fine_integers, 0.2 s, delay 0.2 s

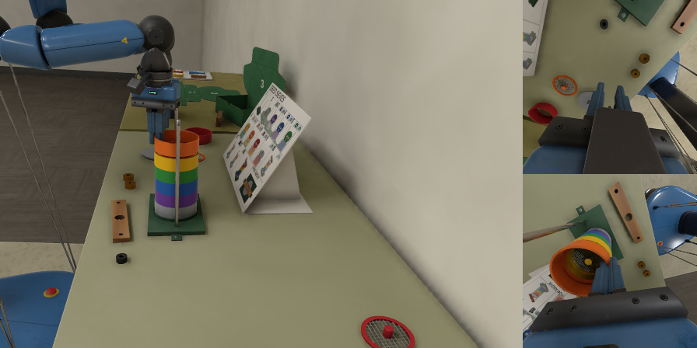R 515 -102 192, 0 0 -100, -100 0 0, 4. L 462 116 159, 0 0 -100, -81 -59 0, 22. Base. Camera 772 -1018 513, -1 92 -38, 99 5 9
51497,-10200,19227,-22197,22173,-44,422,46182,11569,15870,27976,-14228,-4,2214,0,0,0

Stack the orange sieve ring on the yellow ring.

51509,-10188,18598,-22190,22164,-61,0,46197,11565,15861,27975,-14227,-8,2214,17,-12,-1
